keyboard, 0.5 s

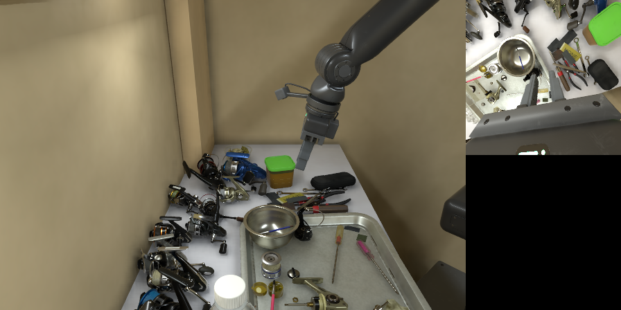R 138 368 734, -27 96 7, 24 0 97, 24. Camera 1295, -2 43 90, 100 5 0

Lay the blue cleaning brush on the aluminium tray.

> a33 f53 s51 q4 j1
